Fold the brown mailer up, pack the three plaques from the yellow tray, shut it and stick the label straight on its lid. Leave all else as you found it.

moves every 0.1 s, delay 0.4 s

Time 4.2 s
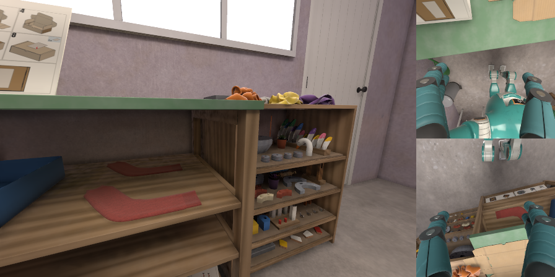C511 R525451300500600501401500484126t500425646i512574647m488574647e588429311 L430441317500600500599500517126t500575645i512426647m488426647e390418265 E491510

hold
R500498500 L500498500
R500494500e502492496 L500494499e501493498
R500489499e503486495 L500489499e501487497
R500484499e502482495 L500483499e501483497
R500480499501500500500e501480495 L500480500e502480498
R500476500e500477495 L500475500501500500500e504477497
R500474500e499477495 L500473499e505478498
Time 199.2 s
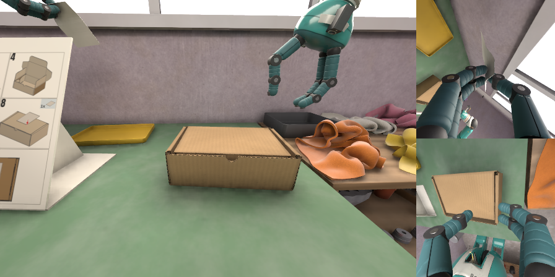C522 R541507333465594503594535493044t500469645i512530647m488530647e611459277 L403461370557548566500419559000t500508645i512495645m488494646e381440258 E500522

R483506513 L557507479500500503500t500494498
R483507513500499499500 L557507480500501502500
R485507512 L558508480500501502500e509481498
R491504508 L557508480499501503500
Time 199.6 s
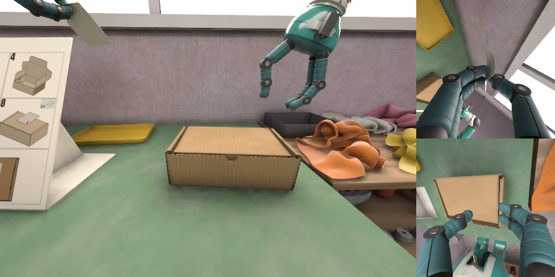C522 R536509337465594502594535493044t500469645i512530647m488530647e606460281 L419463365556550567502419559000t500508645i512496645m488495646e378437253 E500522

R497501503 L558506480500501503500
L558507480500500503500
L554507481
L536505487499500501500
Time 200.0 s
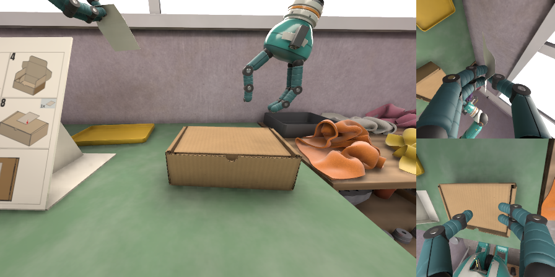C522 R530511342466594501594534494044t500469645i512530647m488530647e600461285 L441466358555551566505419558000t500508645i512496645m488495646e380432251 E500522

L517505493
L507504497
L506503497500500500500
L508503497
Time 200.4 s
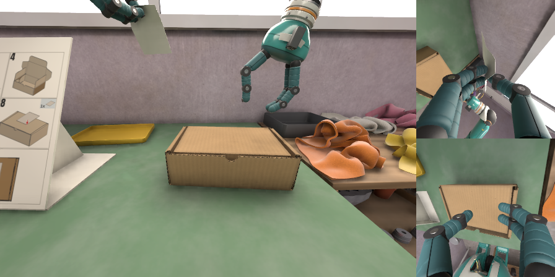C522 R530511342466594502594534494044t500469645i512530647m488530647e599462286 L465468350553553566508419558000t500508645i512496645m488495646e391418253 E500522

L509503497
L508504497500500501500
L507503497
L507503497
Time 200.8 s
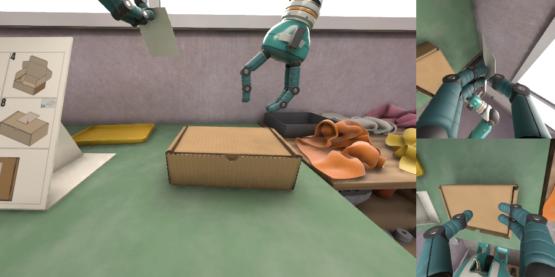C522 R530511342466594502594534494044t500469645i512530647m488530647e599462286 L469470348553553566508419559000t500508645i512496645m488495646e398411253 E500522

L508503497
L514510492497503500500e497507507
L515511491497503501500e475529513
L508507497500499500500e467539514
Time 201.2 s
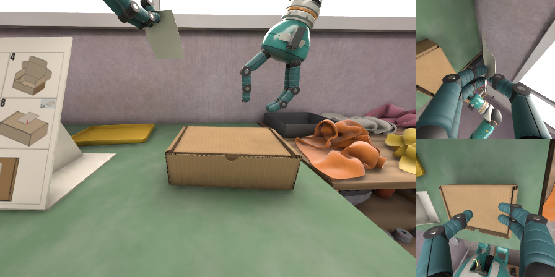C522 R530511342466594502594534494044t500469645i512530647m488530647e599462285 L472471347553554566509419559000t500508645i512496645m488495646e402408253 E500522

L512511496503497500500e475539517
L523521489
L533531484
L539536481
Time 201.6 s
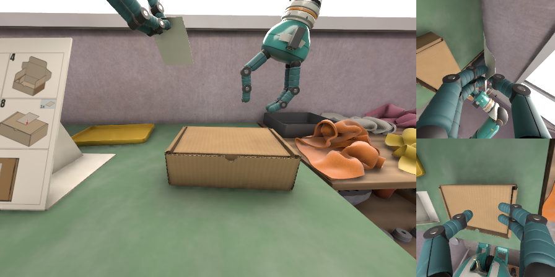C522 R530511342466594502594534494044t500469645i512530647m488530647e599462285 L478475344554556563511421560000t500508645i512496645m488495646e401411256 E500522

L541539479e518530534
L541540478e525529534
L538537481e527529531
L532532485e526526525
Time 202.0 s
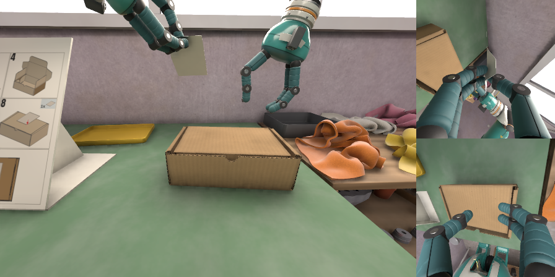C522 R530511342466594502594534494044t500469645i512530647m488530647e599462286 L490487339552554566510420559000t500508645i512496645m488495646e397429269 E500522

L527530488e525524521
L524527490e523523518
L517522493e517518513
L508510497m500503499e508509505
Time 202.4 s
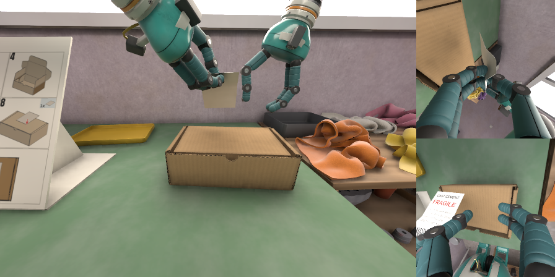C522 R530511342466594502594534494044t500469645i512530647m488530647e599461286 L505501332553554566509419559000t500508645i512496645m488495646e405438280 E500522

hold
hold
hold
hold
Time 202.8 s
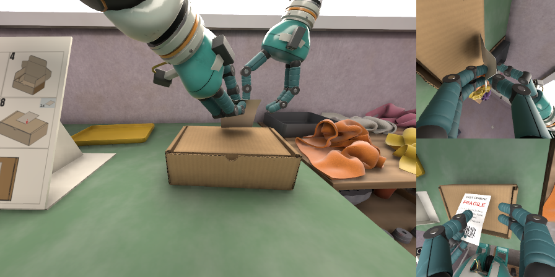C522 R530511342466594502594534494044t500469645i512530647m488530647e599462286 L514511328553554566509419559000t500508645i512496645m488495646e415447287 E500522

hold
R500499500 L500499500
hold
hold
